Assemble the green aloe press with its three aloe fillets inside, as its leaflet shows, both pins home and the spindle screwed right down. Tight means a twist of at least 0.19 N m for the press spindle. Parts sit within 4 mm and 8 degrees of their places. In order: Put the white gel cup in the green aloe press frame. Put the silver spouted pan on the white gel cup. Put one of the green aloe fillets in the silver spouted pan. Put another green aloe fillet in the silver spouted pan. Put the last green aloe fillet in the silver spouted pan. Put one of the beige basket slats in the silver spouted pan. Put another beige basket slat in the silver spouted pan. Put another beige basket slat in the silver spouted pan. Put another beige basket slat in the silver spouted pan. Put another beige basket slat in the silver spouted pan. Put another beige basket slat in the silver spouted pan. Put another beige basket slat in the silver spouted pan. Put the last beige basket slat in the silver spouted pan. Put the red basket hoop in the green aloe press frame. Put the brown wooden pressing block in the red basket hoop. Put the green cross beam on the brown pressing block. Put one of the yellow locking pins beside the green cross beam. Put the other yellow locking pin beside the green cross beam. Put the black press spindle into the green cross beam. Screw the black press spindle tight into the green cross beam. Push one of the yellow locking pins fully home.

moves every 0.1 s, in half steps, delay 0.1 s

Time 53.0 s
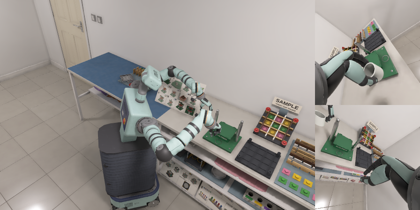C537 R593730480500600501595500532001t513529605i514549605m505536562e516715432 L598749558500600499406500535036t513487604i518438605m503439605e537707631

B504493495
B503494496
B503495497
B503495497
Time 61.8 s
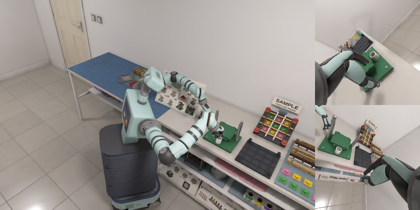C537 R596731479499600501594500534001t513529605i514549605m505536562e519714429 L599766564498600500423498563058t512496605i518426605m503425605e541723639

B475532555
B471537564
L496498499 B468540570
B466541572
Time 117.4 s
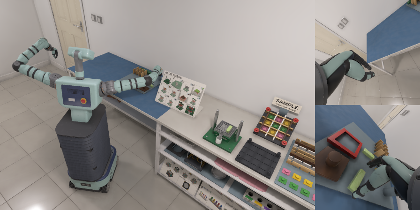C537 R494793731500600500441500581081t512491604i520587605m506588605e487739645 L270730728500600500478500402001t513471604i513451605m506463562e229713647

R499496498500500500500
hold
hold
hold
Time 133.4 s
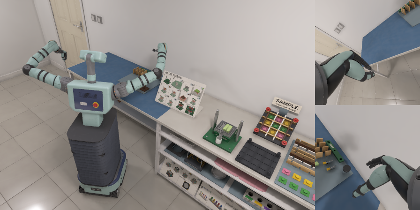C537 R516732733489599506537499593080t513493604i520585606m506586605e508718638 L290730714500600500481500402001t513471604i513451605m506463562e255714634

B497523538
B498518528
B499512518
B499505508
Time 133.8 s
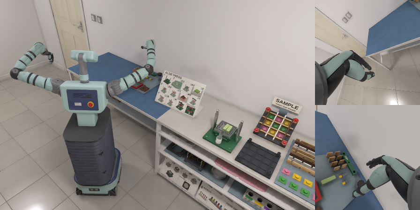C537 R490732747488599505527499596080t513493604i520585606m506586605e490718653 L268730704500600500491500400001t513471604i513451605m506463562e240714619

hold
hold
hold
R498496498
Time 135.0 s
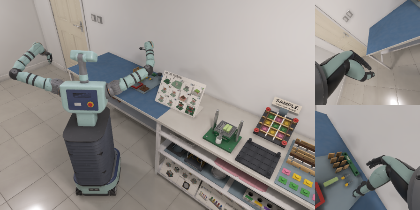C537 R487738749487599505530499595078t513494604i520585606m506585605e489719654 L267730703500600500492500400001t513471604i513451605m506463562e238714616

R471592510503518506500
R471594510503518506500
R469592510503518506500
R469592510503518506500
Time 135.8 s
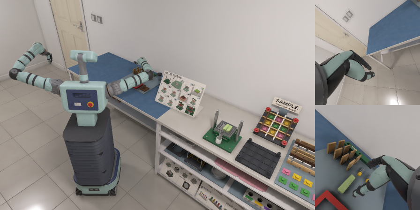C537 R474780755482598512556500583078t513494604i520585606m506585605e490731657 L267730703500600500492500400001t513471604i513451605m506463562e238714616

R477568507503512504500
R486544504502508502500
R494518499
R497504496500502500500
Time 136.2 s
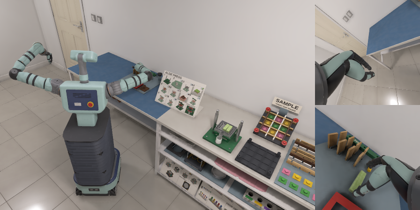C537 R470794757482597515563500578078t513494604i520585606m506585605e488737661 L267730703500600500492500400001t513471604i513451605m506463562e238714617

hold
hold
R500506500
R500518498500498502500
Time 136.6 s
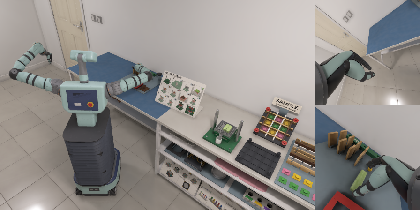C537 R470794757482597515563500577078t513494604i520585606m506585605e488737662 L267730703500600500492500400001t513471604i513451605m506463562e238714616

R500524498
R502524498500500500500
R502520498
R500514498
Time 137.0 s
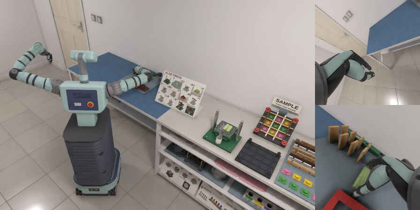C537 R470800757481597515563500578078t513494604i520585606m506585605e487740662 L267730703500600500492500400001t513471604i513451605m506463562e238714617

hold
Rm499500500
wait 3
Rt500503500i500498500m499497500
Rt500505500i500496500m500495500
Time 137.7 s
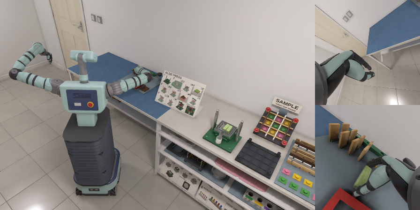C537 R470801757481597515563500578078t513494604i520585606m506584605e487741662 L267730703500600500492500400001t513471604i513451605m506463562e238714617

Rt500505500m500495500
R500498498t500504500i500496500m500496500
Rt500499500i500496500m499500500
Rt500509501i499498500m500496500
R500494498t500518501i499495501m500492500
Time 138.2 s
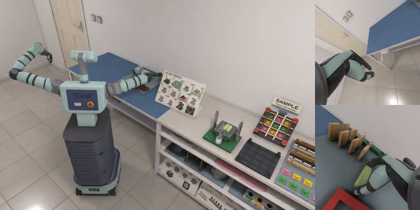C537 R470802757481597515563500578070t513498604i520580606m505580605e487741662 L267730703500600500492500400001t513471604i513451605m506463562e238714617

R500486498t501526500i499491502m500489500
R500476498m500488499
R500464500i500489501m500487499
R500458500t501522499
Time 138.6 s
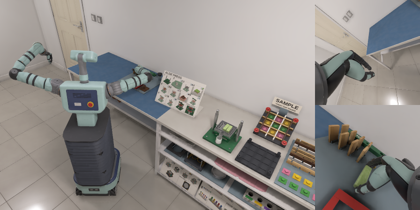C537 R470799757481597515563500578067t513501605i520581606m505580605e487740662 L267730703500600500492500400001t513471604i513451605m506463562e238714617

R500464498
R502474498
hold
R500494498
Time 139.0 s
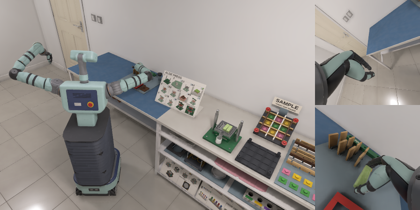C537 R470792757481597515563500578067t513501605i520580606m506580605e488737662 L267730703500600500492500400001t513471604i513451605m506463562e238714616

hold
hold
R505480493500498500500
R513458488500494500500
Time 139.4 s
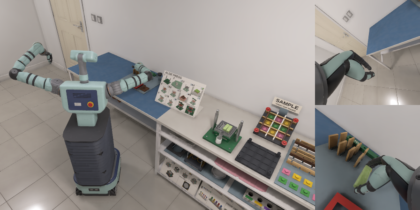C537 R470792757481597515563500578067t513501605i520580606m506580605e488737662 L267730703500600500492500400001t513471604i513451605m506463562e238714617

R522432483500490500500
R530410480500486502500
R531400478500484502500
R531400478500484500500
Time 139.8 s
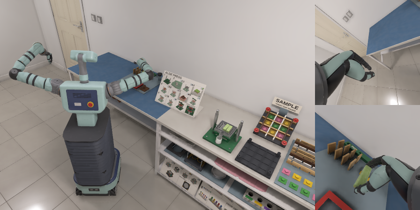C537 R475776753479597514556500583067t513501605i520580606m506580605e491731656 L267730703500600500492500400001t513471604i513451605m506463562e238714616

R531400478498486500500
R533402477498486500500e502468484
R533402477500484500500
R531400478500484500500
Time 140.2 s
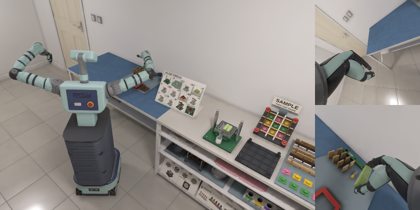C537 R482755749478597511546501589067t513501605i520580606m506580605e493724650 L267730703500600500492500400001t513471604i513451605m506463562e238714616

R531402478500484500500
R529406478500486500500
R522426483500490500500
R515450488500492500500
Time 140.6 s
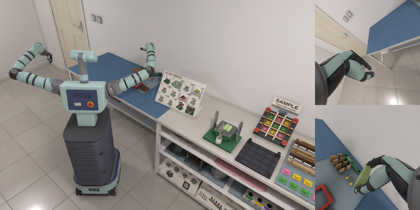C537 R488734744476597508536501593067t513501605i520580606m506580605e492719649 L267730703500600500492500400001t513471604i513451605m506463562e238713616

R507474493
hold
hold
R500496498
hold
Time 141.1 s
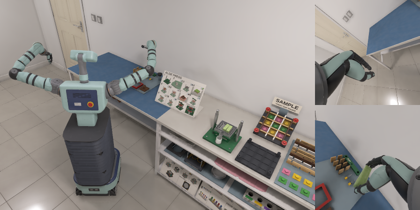C537 R490730743476597507533501594067t513501605i520580606m506580605e491718650 L267730703500600500492500400001t513471604i513451605m506463562e238713616

B499495494
B496487483
B494477471
B491468460
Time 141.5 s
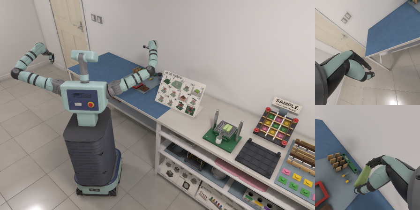C537 R497729738477597508536501593067t513501605i520580606m506580605e495718646 L274730706501600500489500401001t513471604i513451605m506463562e242713619

B488460450
R507500494 B486453442
B484448435
B482444429
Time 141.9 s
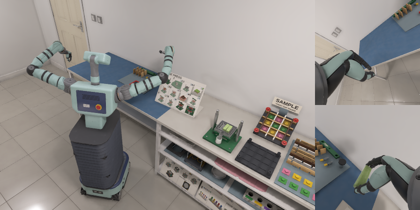C537 R539730709478597512551501586067t513501605i520580606m506580605e519718621 L313730713500600500473500404001t513471604i513451605m506463562e264713632

B481441425
B481440423
B481440424
B481442427
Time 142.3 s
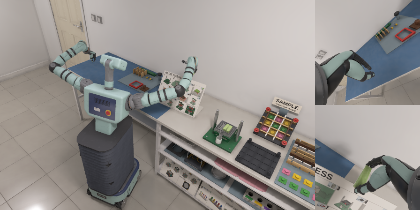C537 R588730657482597517569501572067t513501605i520580606m506580605e547718578 L369730713500600500451500413001t513471604i513451605m506463562e301713645

B482446431
B484450437
B487456445
B490464454
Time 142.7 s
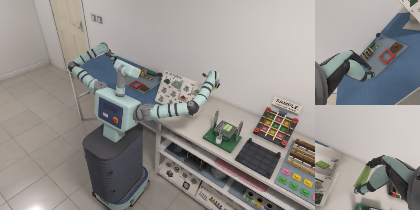C537 R620730602485597520582501557067t513501605i520580606m506580605e564718532 L416729701500600500435500424001t513471604i513451605m506463562e338713649

B492473465
B495482477
B498491489
hold
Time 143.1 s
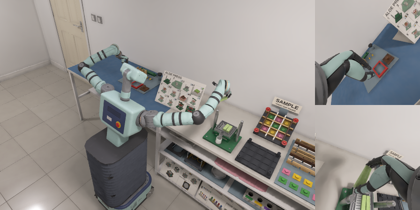C537 R631730576487597522587501549066t513501605i520580606m506580605e569718507 L438729693500600500428500431001t513471604i513451605m506463562e357713649

hold
hold
hold
hold
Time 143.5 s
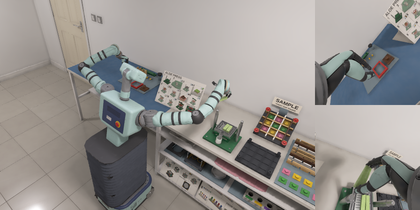C537 R630730577487597521587501549066t513501605i520580606m506580605e569718506 L437730694500600500428500431001t513471604i513451605m506463562e358713649

hold
hold
hold
R503514487500496500500
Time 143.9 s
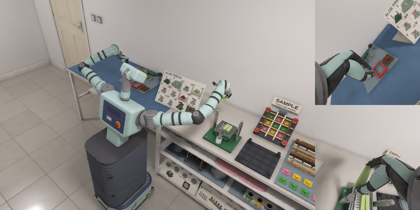C537 R630730576487597521587501549066t513501605i520580606m506580605e569718506 L437730694500600500428500431001t513471604i513451605m506463562e358713649

R508536472500490500500
R512562458500482500500
R517582449500476500500
R518594452502476501500
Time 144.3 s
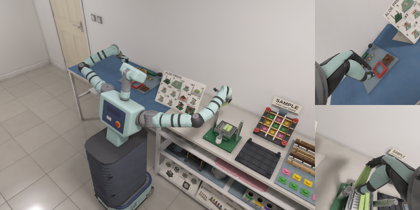C537 R632741570485597520582501557066t513501605i520580606m506580605e569720501 L437730694500600500428500431001t513471604i513451605m506463562e358713649

R515598458502476501500
R512600465500476500500t502522500m499487500
R509600471500476500500
R506582481500482500500
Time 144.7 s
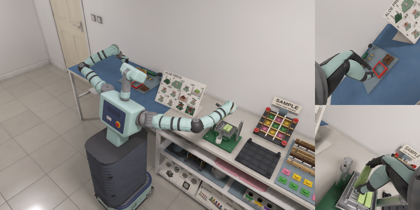C537 R636763561481597517570501571067t513501605i520580606m505580605e568726495 L437730694500600500428500431001t513471604i513451605m506463562e358713649

R502556489500488500500
R500526494
R496504499500498500500
hold
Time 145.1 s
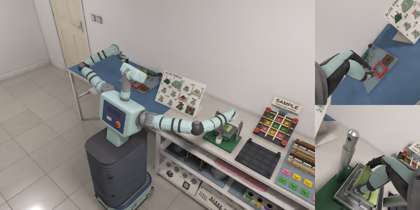C537 R637774559480597516564501577067t514500605i520580606m505579606e569731496 L438730694500600500428500431001t513471604i513451605m506463562e358713649

hold
R498504499498498499500
R500514497t500523499
R498520499500498497500
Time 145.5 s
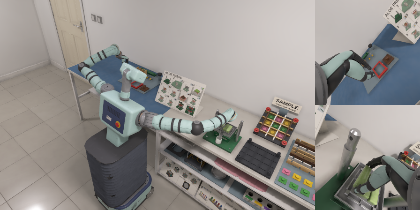C537 R636775559480597515563501577067t514500605i520580606m505579606e569731496 L437730694500600500428500431001t513471604i513451605m506463562e358713649

R498520499
R500514497
R501508496
R501504496
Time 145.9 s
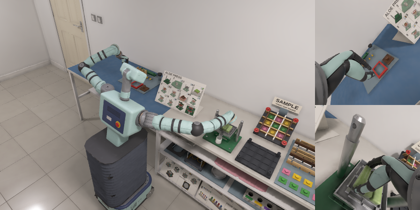C537 R637780559481597515563500578066t514501605i520580606m505580606e569733496 L437730694500600500428500431001t513471604i513451605m506463562e358713649

R500502497
hold
hold
Rt499517500i500492501m500491500
R498496499t500506500i500497500m500497500
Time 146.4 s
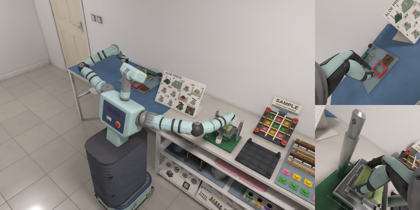C537 R637781558481597515563500578066t514501605i520580606m505580606e569734496 L437730694500600500428500431001t513471604i513451605m506463562e358713649

Rt500499500i500501500m500501500
Ri500502500m500501500
Rt500499500i500502500m500502500
Rt500498500i500502500m500502500
